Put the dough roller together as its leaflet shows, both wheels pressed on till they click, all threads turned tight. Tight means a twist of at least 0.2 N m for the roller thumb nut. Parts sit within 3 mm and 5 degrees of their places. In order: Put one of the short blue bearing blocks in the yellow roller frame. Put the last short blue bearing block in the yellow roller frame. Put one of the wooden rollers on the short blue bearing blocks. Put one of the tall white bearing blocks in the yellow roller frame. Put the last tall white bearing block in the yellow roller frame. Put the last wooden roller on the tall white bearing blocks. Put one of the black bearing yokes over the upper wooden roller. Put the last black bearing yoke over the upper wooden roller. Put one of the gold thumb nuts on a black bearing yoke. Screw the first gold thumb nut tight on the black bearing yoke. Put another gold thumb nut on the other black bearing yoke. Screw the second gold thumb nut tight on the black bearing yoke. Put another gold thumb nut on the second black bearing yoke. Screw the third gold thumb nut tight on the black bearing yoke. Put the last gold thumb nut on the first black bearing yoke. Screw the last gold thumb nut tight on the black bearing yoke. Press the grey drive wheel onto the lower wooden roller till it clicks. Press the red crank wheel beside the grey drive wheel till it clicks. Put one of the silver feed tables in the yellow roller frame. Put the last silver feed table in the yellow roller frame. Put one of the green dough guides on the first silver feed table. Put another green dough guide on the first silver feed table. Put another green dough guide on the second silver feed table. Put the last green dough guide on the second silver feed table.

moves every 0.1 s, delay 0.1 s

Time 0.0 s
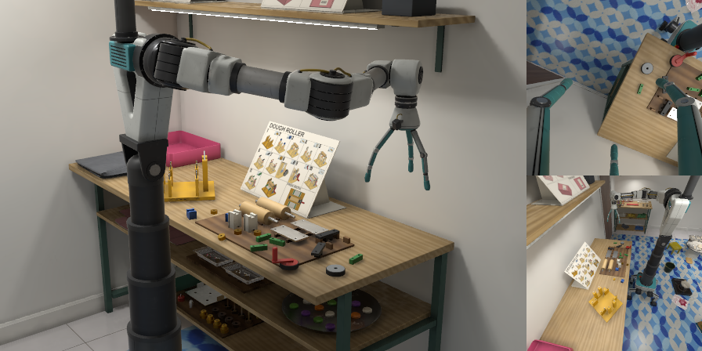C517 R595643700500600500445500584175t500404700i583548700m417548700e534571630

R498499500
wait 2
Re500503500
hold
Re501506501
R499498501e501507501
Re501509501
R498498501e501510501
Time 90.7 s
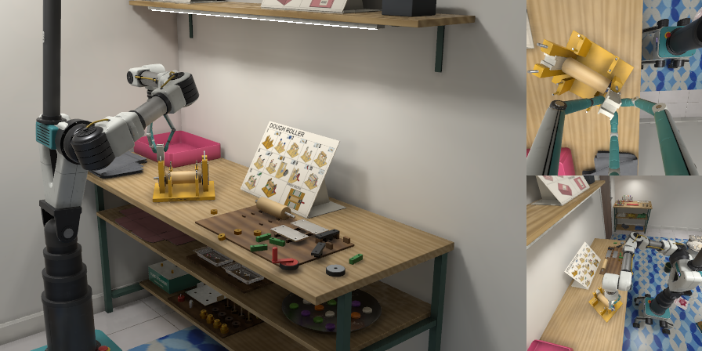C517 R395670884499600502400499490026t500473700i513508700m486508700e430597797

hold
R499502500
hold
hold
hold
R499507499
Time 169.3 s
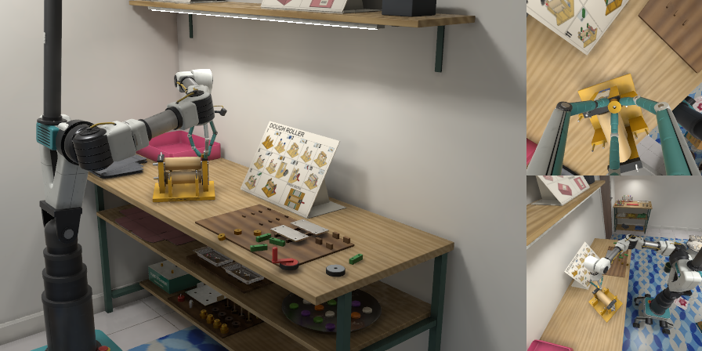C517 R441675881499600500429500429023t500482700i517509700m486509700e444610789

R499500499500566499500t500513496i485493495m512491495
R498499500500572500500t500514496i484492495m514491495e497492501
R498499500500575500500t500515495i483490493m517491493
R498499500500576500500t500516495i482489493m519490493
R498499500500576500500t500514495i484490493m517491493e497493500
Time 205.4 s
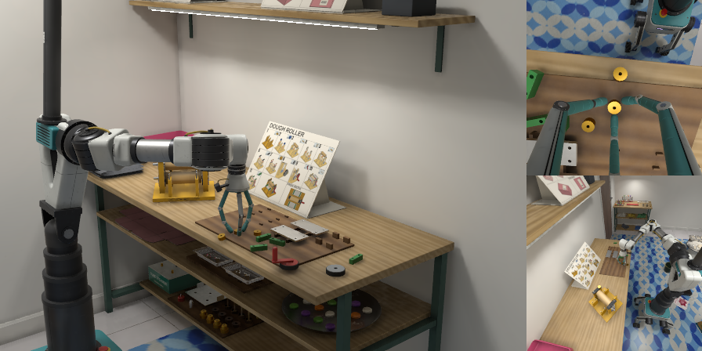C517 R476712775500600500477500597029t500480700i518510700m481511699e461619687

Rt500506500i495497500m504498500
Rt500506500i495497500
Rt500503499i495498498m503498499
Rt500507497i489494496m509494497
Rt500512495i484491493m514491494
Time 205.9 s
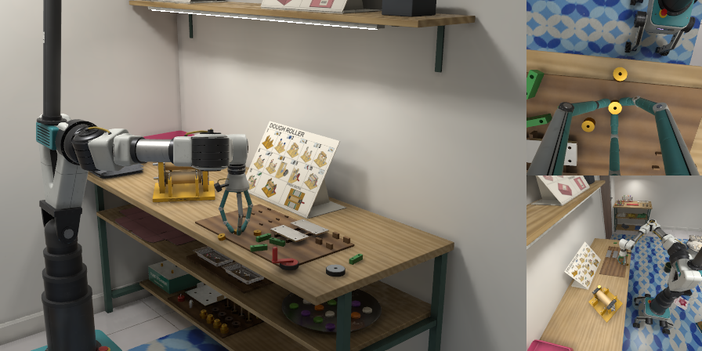C517 R476712775500600500477500597022t500485700i515509701m484510700e461619687

Rt500513495i483490493m516491494
hold
Rt500511496i484489493
hold
Rm516492494
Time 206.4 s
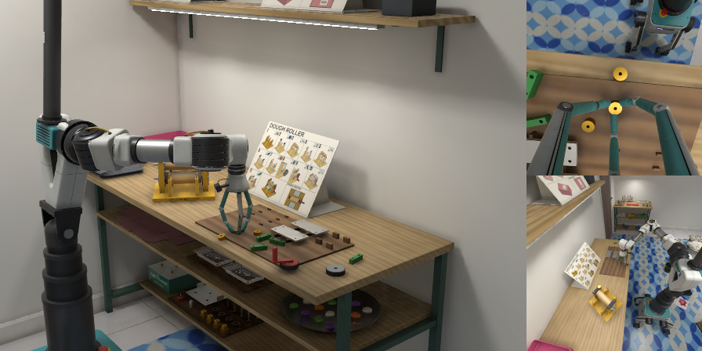C517 R476712775500600500477500597019t500486699i514509700m485509699e461619687

hold
hold
R499494500
R499487500
R499480501
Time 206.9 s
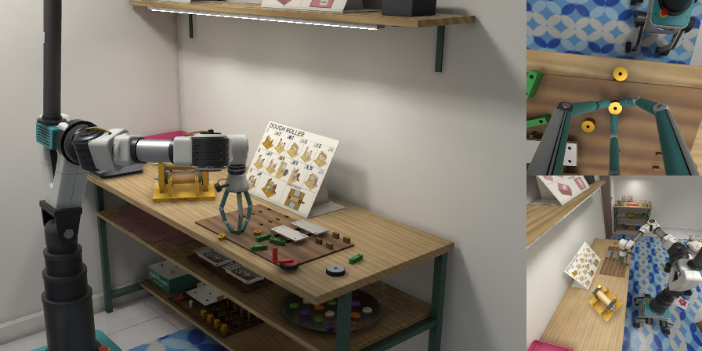C517 R476712775500600500477500597019t500486699i514508700m485509699e461619687

R498477501
R498481500
R498488500499500500500
hold
hold
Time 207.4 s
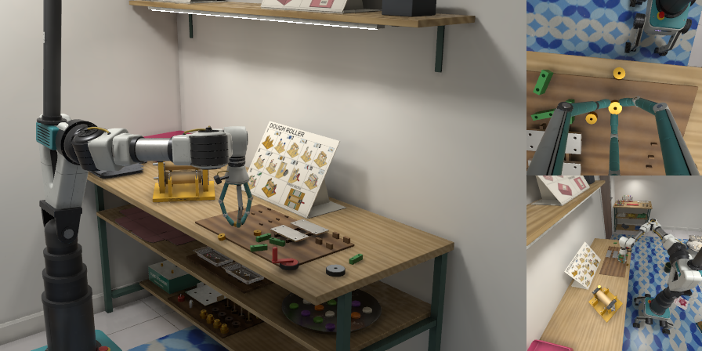C517 R476705775500600500477500597019t500486699i514508700m485509699e461617686

hold
Rm516493494
R499499500
hold
R499498500
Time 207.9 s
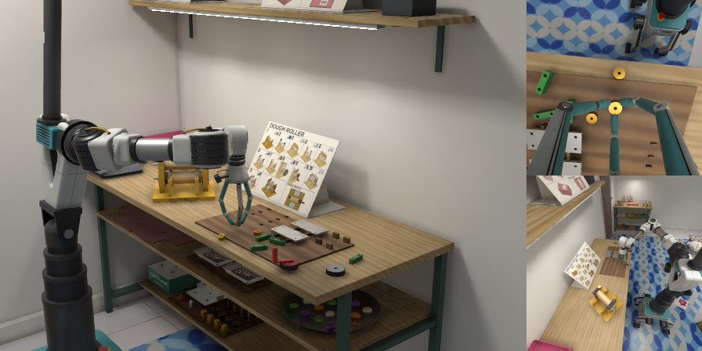C517 R476705775500600500477500597019t500486699i515508700m485509699e461617686

R498492502
R495486505500499499500
R486482516500492500500
R476480529500484500500e508486524
R465479544500472500500e512480537
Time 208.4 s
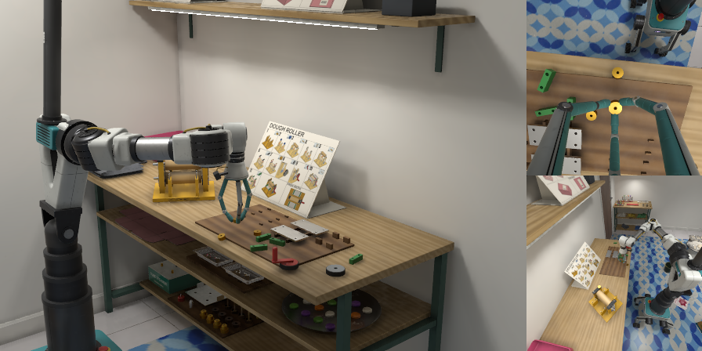C517 R475702777500600500475500597019t500486699i515508700m486509699e461616687

R458478555500461500500
R455478559500454500500
R454479558500451500500
R456481554500450500500e508486555
R459482551500449500500e504487553
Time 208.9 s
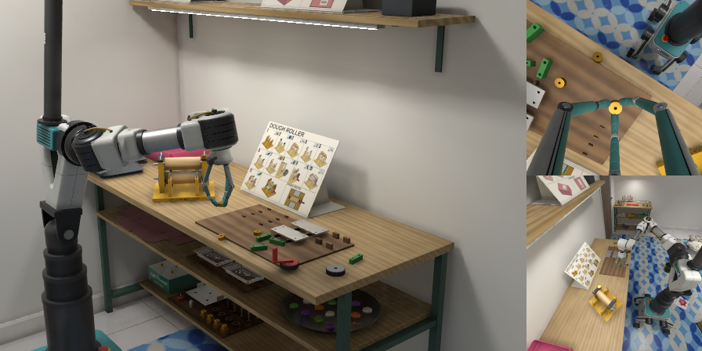C517 R460693797500600500432501573019t500486699i515508700m486509699e466608706

R461482549500448501500e502489552
R462483547500448501500e500490551
R463484546500449501500t500510497i482491493e497492549
R464484545501449500500e497494547
R464484544501449500500e496495547
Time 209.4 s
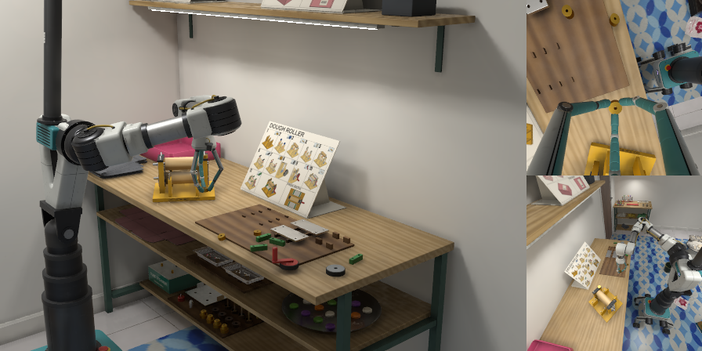C517 R446687816500600499401500512019t500486699i515508700m486509699e467603728

R465484544501449500500e493497546
R464484544501448500500e491499547
R465484544500448500500e489499548
R464484545500448500500e487501549
R463484546500449500500e484500550
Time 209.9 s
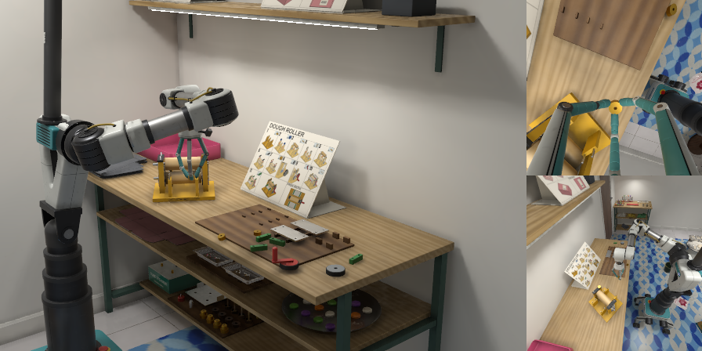C517 R432681833500600500416500445019t500486699i515509700m486509699e463601748

R462484547501449500500e481502551
R462483549501449500500e477500552
R459481551501448500500
R457480554501449500500
R454480557501450500500
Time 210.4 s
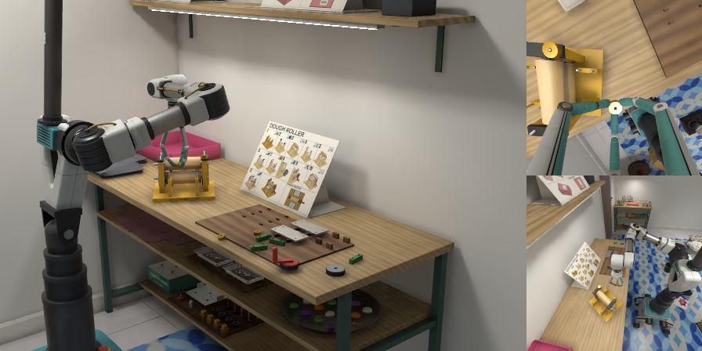C517 R418674852500600500471500404019t500486699i515509700m486509699e455600769

R454480559500453500500e457502559
R457484553500461499500e458500551
R464489543501471499500
R476502528501482500500
R487511516501491500500
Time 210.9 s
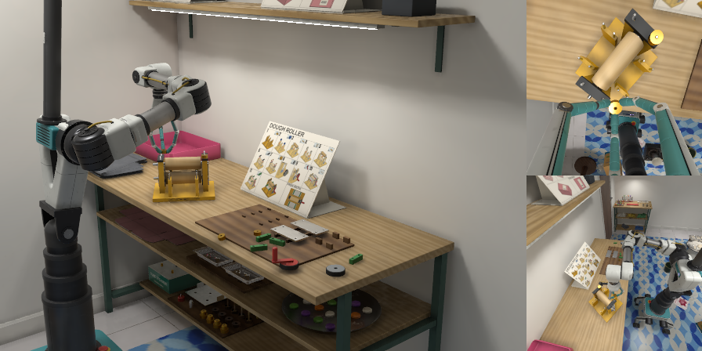C517 R402667874500600500530500405019t500486699i515508700m486509699e440601790

R494513507
hold
hold
hold
hold
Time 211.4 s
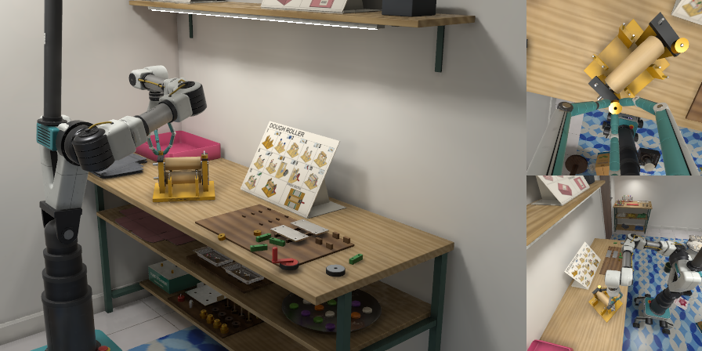C517 R399671878500600500537500407019t500486699i515509700m486509699e437604794

hold
hold
hold
R499500500
hold
Ri482490492
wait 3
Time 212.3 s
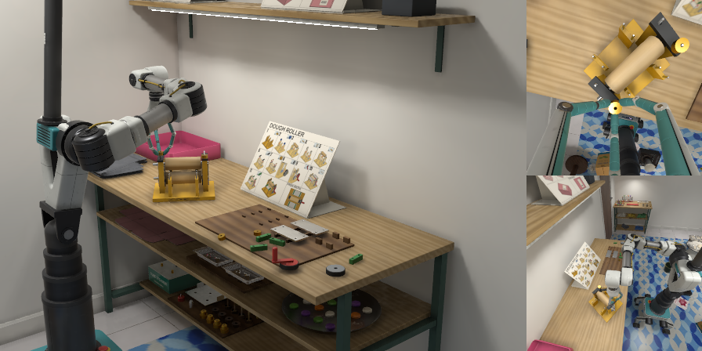C517 R399671878500600501537501407019t500486699i515508699m486509699e437604794

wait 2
R498501499
R498502499499500499500
hold
R498502500
hold
R498502500
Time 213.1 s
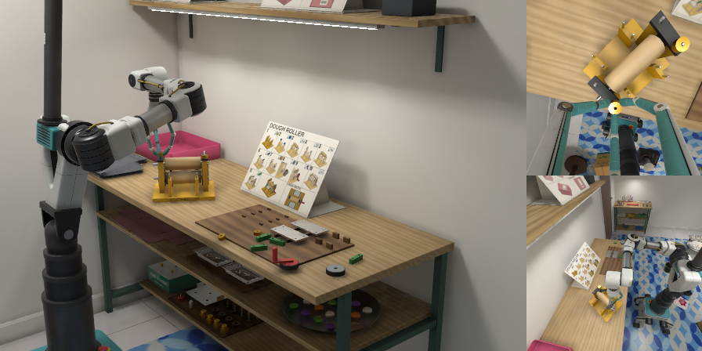C517 R398672878501600500537500407019t500486699i515508699m486509699e437604794

R498503500
R498504500
hold
hold
hold
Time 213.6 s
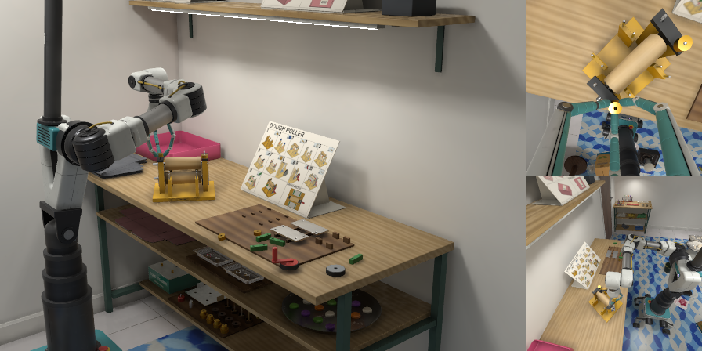C517 R398673878501600500537500407019t500486699i515508699m486509699e437605795

R499500500
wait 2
R499502500
R499504500
R499505500
R499504500
hold
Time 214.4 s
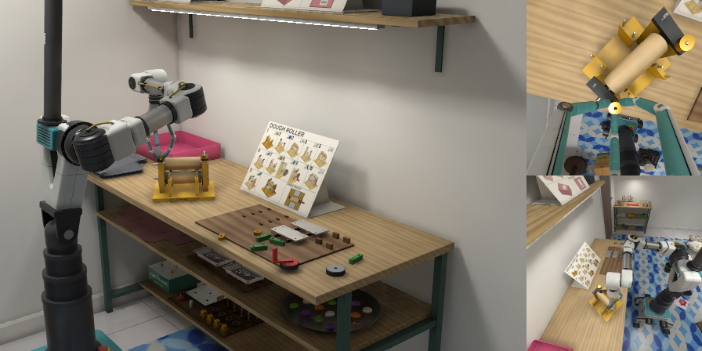C517 R398674878501600500537500407019t500486699i515508699m486509699e437605795

R498501500500502500500t501509498
R499500500500508500500
R499500500500519500500e499496499
R499500500500538500500
R500500500500556500500e497489499
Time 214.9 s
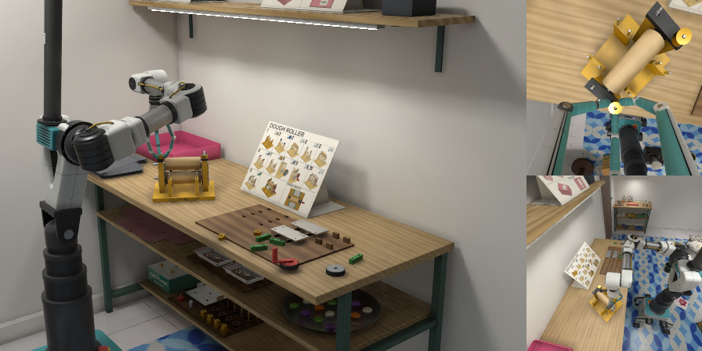C517 R398674878501600500526500403020t500485699i515507699m486510699e437605795

R500500500500569500500t501510497i480492493
R500500499500575500500t501510497i480493493m514490495e497487498
R500500499500577500500t501509497i481496494m512489495e496484498
R499500499500578499500t501507498i484498496m508490497
R499500499500578500500i483498495m509490496e494483499
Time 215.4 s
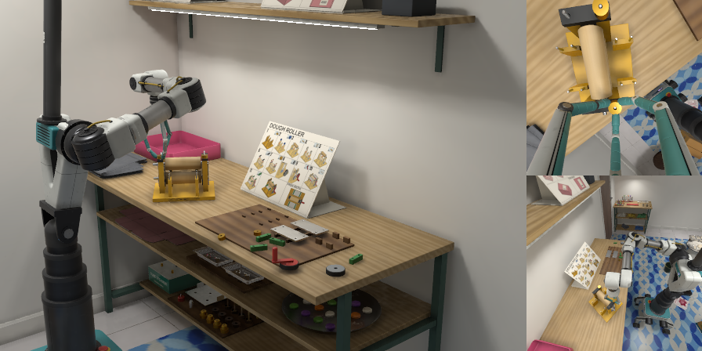C517 R399675877500600500438500422019t500485699i515506699m486511699e436600794

R499500499500578500500t501507498i484498495m509491496
R498500499500578500500t501508498m510490496e493482498
R498500499500578500500t501509497i482497494m512489495
R498500499500578500500t501508497i484498495m510490496e490479498
R497500499500579500500t501509497i483497494m512489495
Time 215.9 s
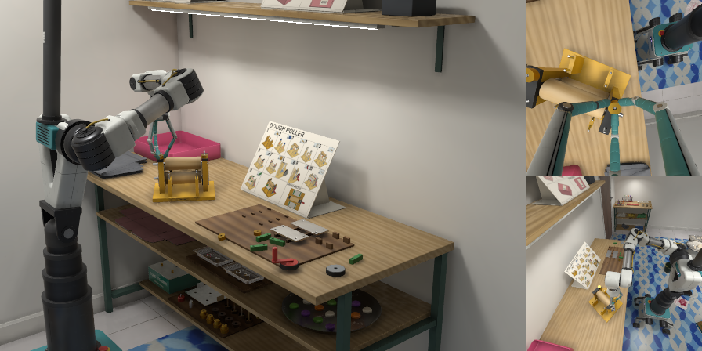C517 R399675877500600500401500515019t500485700i514507699m485510699e434593793

R497500499500579500500t501511496i482496493m514489494e487478499
R497500500500579500500i481495494m515488494
R498500500500578500500e484477499
R498500500500578500500t501511497
R498500500500578500500t501511497e479476500
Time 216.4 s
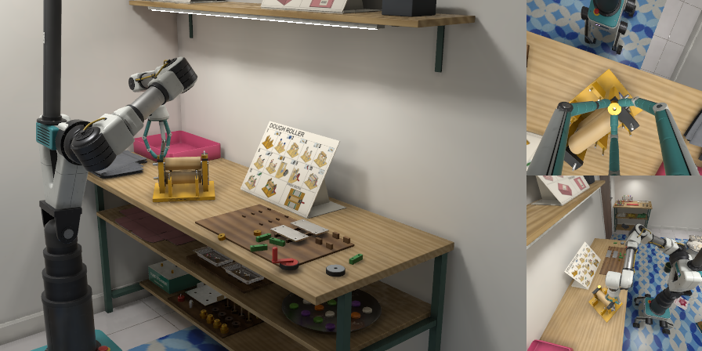C517 R398675877499600500465500594019t500485699i513507699m484509699e429584792

R498500500500578500500
R498500500500579500500e474476501
R498500501500579500500
R498500501500579500500e483487502
R498500501500578500500e492495502
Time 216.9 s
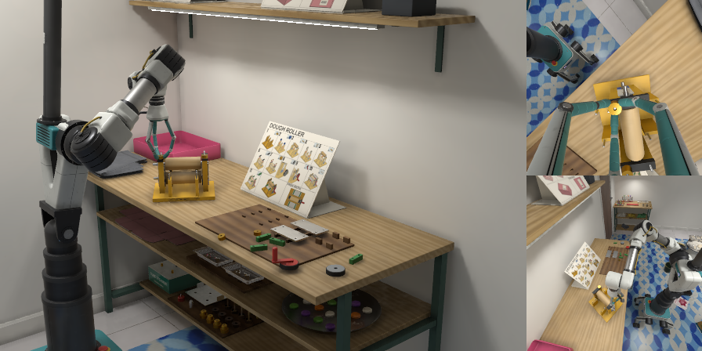C517 R398675877500600501565500576019t500486699i513508699m484510699e420574791

R499500501500578500500e499501501
R499500500500578500500e501503502
R499500500500578500500e498501502
R499500500500574500500
R498500500500555500500
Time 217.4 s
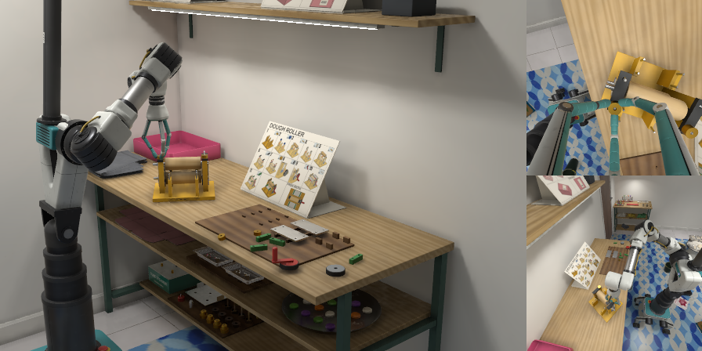C517 R398675878500600501598500480019t500486699i513508699m484510699e418573792

R498500499
R498500499500514500500
hold
hold
hold
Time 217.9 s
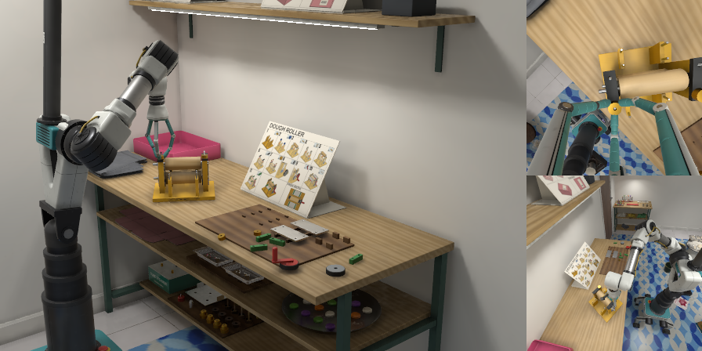C517 R398675878500600501584500445019t500486699i513508699m484510699e415571792

R498500499500499500500t500508497i486496495m512491495
R498499499499497500500t500503499i495499499m504497499
R498499499499495500500t500499500i501500500m499500500
R498499498500491500500t500499500i501501500m499500500
R498499498500483500500t500498500i501501500m498501500
R499499498500472500500t500498500i501501500m498501500e512509500
